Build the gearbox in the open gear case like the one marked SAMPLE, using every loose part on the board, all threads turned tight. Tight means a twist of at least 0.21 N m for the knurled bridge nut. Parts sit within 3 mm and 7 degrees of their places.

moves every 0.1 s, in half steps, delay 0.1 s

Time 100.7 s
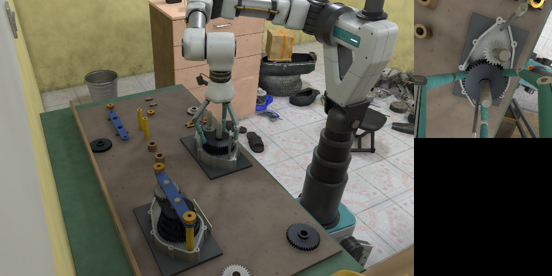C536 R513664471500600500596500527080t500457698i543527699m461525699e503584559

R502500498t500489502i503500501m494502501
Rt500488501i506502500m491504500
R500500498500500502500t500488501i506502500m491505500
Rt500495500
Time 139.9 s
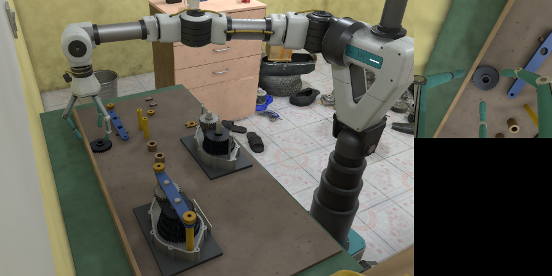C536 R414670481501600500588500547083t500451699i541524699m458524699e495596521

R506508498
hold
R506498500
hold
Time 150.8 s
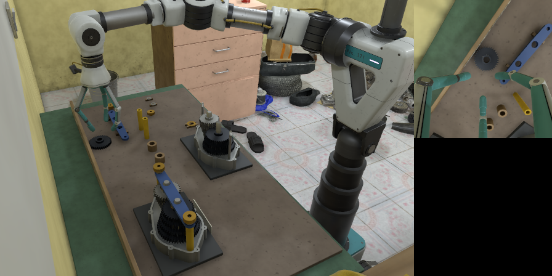C536 R423659480499600500580500560066t500460699i534520699m466520699e496584533

R491506511500460500500m495503500
R491506511500456500500
R493504512500456500500t500499500
R493506512500456500500
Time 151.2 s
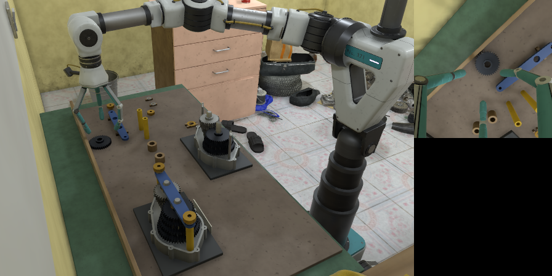C536 R421660482500600500564500577081t500453700i541523699m459524699e496586532

R493506512500458502500
R493504510500458502500
R493504510500462500500
R495504508500464500500
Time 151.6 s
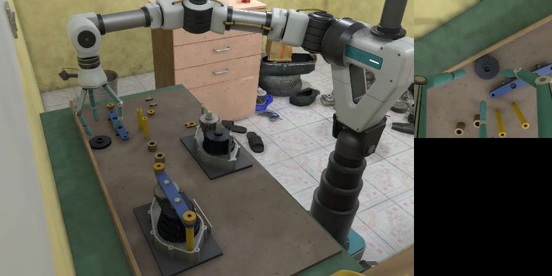C536 R419662484500600500543500590081t500453700i541523699m459524699e496587532

R496506506500468500500
R498506506500468500500
R498506506500470500500
R498508506500472500500
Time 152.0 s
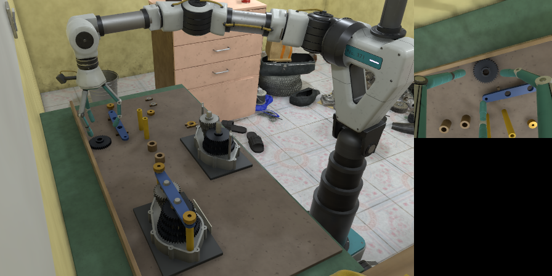C536 R417663485500600500525500597081t500453700i541523699m459524699e495588531

R498522506500478502500
R495534508500484502500
R497540508
R500536504
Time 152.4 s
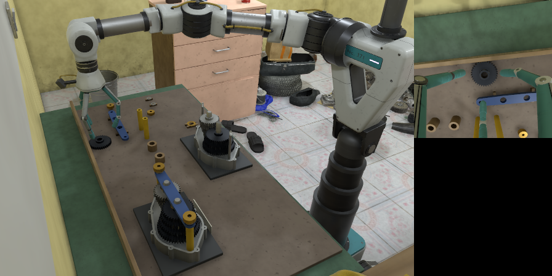C536 R416668486500600500512500599081t500453700i541523699m459524699e495591530

R504520500
hold
R504500500
R504498500
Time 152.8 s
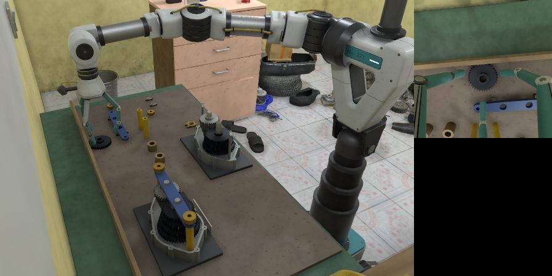C536 R416672486500600500511500599081t500453700i541523699m459524699e495592531

hold
hold
R506508498
R506522498
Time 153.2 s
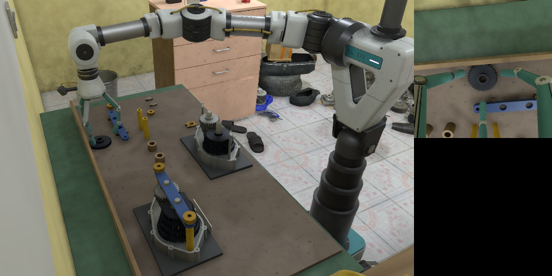C536 R416672486500600500512500599081t500453700i541523699m459524699e495593530

R506532498
R506534500
R506528500
R506520500
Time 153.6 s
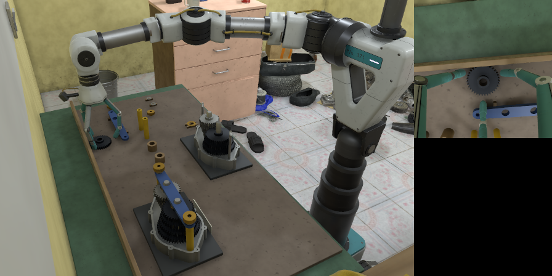C536 R416678486500600500512500599081t500453700i541523699m459524699e495596530

hold
R504502498
hold
hold
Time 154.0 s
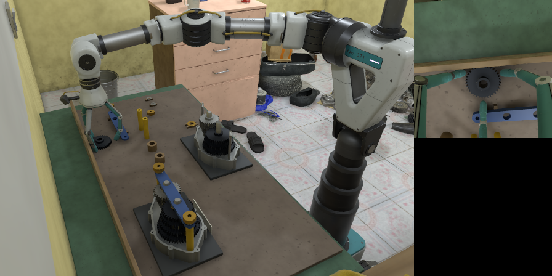C536 R416679486500600500512500599081t500453700i541523699m459524699e495596530

hold
Rt500506500i495497500m504496500
Rt500511500i490495500m509494500
Rt500512500i490494500m510493500
Rt500499500i501500500m510494500
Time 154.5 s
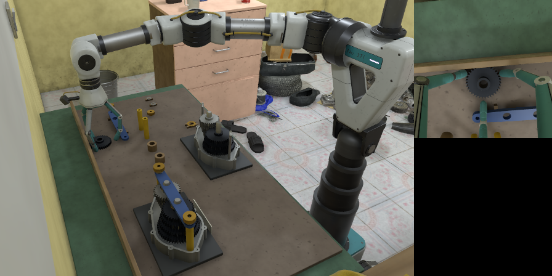C536 R416679486500600500511500599073t500458700i538522699m463522699e495596530

Rt500508498i489493498m507496499
R504500502t500527493i466479490m529483492
Rt500546485i445467478m549472480
Rt500550482i441462472m554468474
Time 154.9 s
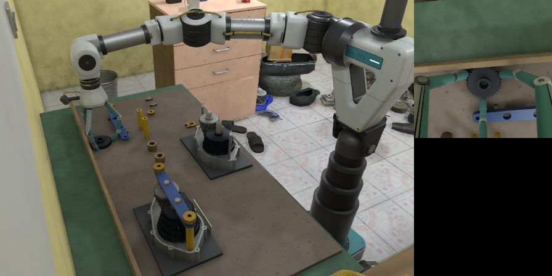C536 R416679486500600500511500599067t500460699i536523699m468519699e495596530

R504492500t500547483i443460472m552469475
R504480500t500546484i446460473
R504454500
R506424500
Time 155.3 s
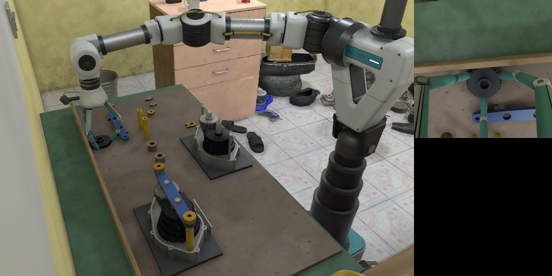C536 R416679486500600500512500599062t500464698i534524699m471519698e495595530

R512406499i446459474
R520406498
R543418493500498500500t500545485i446458473m550468476
R571438489500494500500
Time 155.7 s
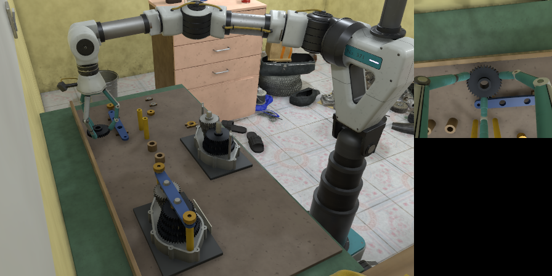C536 R417665486499600500511501599062t500463698i535523699m472519698e496588534

R599452486500490500500e516462579
R620460483500488500500
R630462480500488498500m548468476
R634462478500488498500
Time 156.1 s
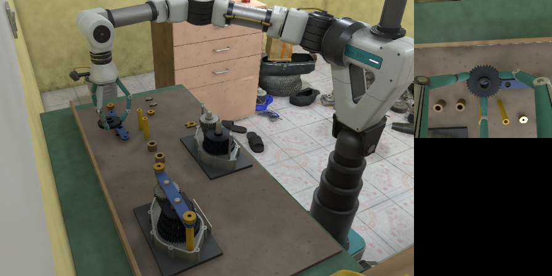C536 R433657484499600500506500600062t500463698i535522699m472519698e499581549

R632462478500486498500
R632462478500486498500i446458473m547468477
R634462478500484498500
R634464478500484498500
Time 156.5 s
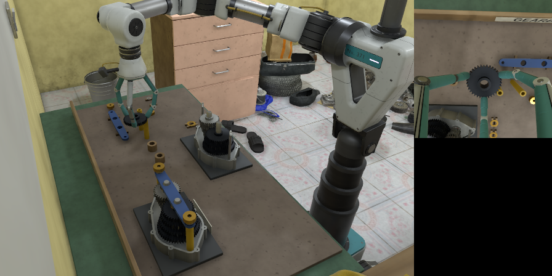C536 R455651480499600500498500600062t500463698i535522699m472519698e502579558

R632462478500484498500e516484531
R632462478500486498500m546469478e514482525
R632462478500486498500e511482515
R632464480500486498500e509486513
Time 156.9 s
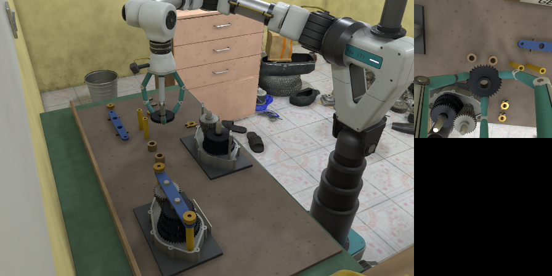C536 R477646477499600500489500599062t500463698i535522699m472519698e505575562

R632466480500486498500m545469478e506488504
R630470480500486498500e504484498
R622478481500488498500
R608486482500490498500i446458472m544469479
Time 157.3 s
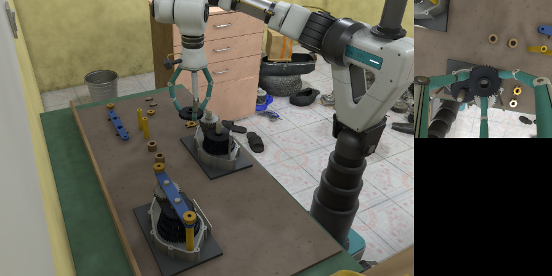C536 R499641474499600500481500598062t500463698i535522699m472519698e505572562

R583500486
R557510490500496500500
R533514494
Rt501546485m543469479
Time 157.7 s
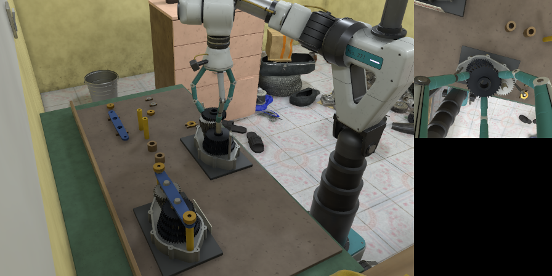C536 R512641472499600500477500597062t500463698i535522699m472519698e505572560

R506502498500500498500
Rt501546485i446457472m542469480
R502498500
hold
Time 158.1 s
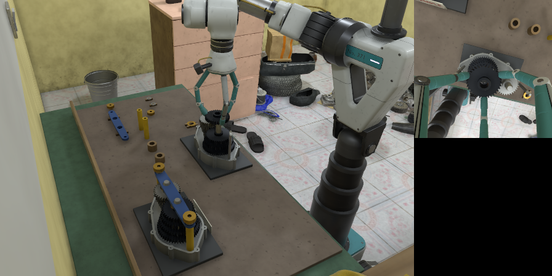C536 R513643471500600500477500597062t500463698i535522699m472519698e504572560

R504496500
Rt501546485m541470480
R502496498
R500496498
Rt501545485m540470481
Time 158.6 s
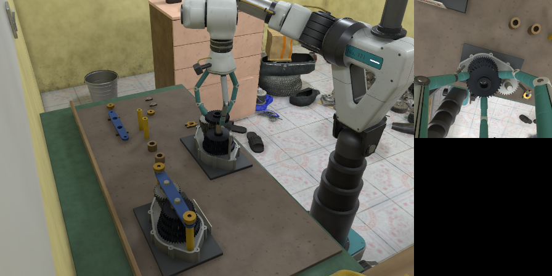C536 R513643471500600500477500597062t500463698i535522699m472519698e504572560

hold
hold
R510506501500504502500t501546486i447456472m539471482
R514516501500508502500
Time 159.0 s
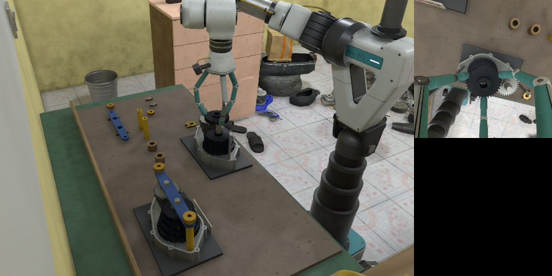C536 R513643471500600500477500597062t500462698i535521699m472518698e504572560

R514524503500510500500
R510526501500510500500
R506530500
R504534500t501546486m538471483
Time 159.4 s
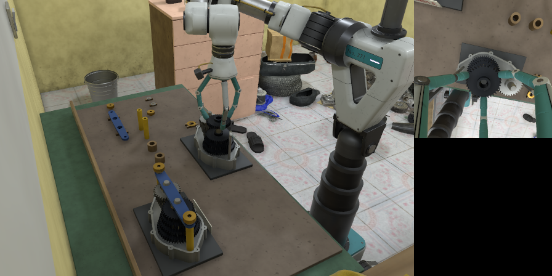C536 R514648472500600500483500598062t500462698i535521699m472518698e504574560

R504530500
R504524500e501506508
R504518498t501547485i448455471m537472483
R504514498
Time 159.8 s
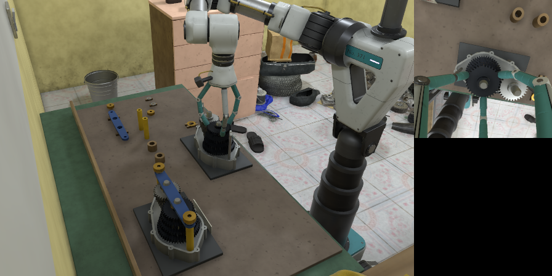C536 R514653472500600500483500599062t500462698i535521699m471518698e504575560

hold
hold
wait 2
R502498498t501536490i457470482m528479489
Rt500512498i486487497m510492498
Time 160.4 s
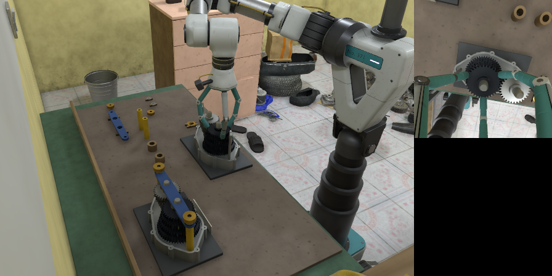C536 R514655472500600500483500599062t500462698i535521699m471518698e504576560

Rt500499500i501500500m500500501
Rt500499500m500501500
Rt500499500i501499500m500501500
Rt500499500i501499500m500500499
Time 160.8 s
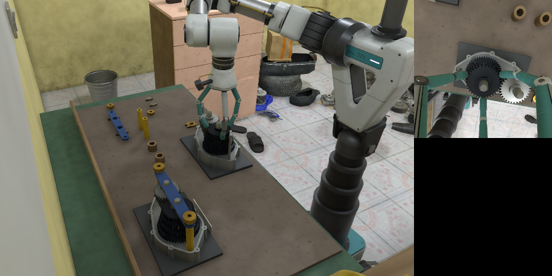C536 R514655472500600500483500599069t500458698i537524699m468519699e503576560

Rt500495500i504501500m495503500
Rt500494501i505501500m491504500
Ri505501500m491504500
R504498500t500499501i501500501m495502501
